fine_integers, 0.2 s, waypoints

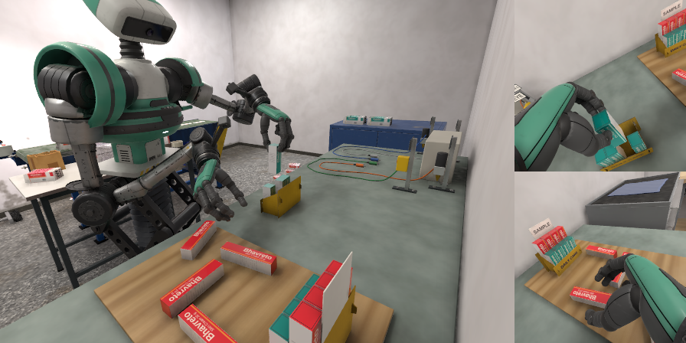R 397 -223 118, 73 -16 -67, -20 -98 2, 48, tips 15 16 125, 24 79 126, 6 78 125, -10 40 66, -22 39 59. L 443 11 197, 4 -23 -97, -93 34 -12, 24, tips 15 -27 124, 23 -67 125, 6 -66 124, -10 -42 56, -22 -41 51. Base. Camera 590 -684 376, -27 90 -33, 96 27 -5
39667,-22308,11771,27678,-2638,12322,4775,1508,1565,12467,2368,7864,12574,648,7815,12531,-986,4026,6580,-2158,3933,5933,44283,1061,19662,17162,-24960,3302,2419,1535,-2745,12359,2304,-6703,12451,609,-6624,12436,-1032,-4212,5647,-2159,-4128,5094,0,0,0

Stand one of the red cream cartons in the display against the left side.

39862,-24986,8860,28538,-3118,10711,4781,1513,1564,12468,2366,7888,12573,645,7835,12528,-991,4024,6589,-2137,3921,5943,44126,1160,17903,17103,-24974,3243,926,1539,-3599,12166,2307,-6421,12393,598,-6263,12320,-1054,-4232,5636,-2095,-4081,5145,2,-5,-1
